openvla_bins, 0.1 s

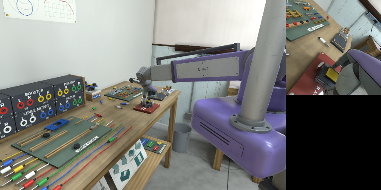R 29 42 1190, -5 95 31, 44 -26 86, 30, tips 15 14 122, 15 82 123, 7 36 86, -9 32 78, -18 32 70. Base. Camera 466, 5 -95 -32

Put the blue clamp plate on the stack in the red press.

128 124 127 128 128 128 86 128 128 128 128 128 128 128 128 128 128 128 128 128 128 128 128 128 128
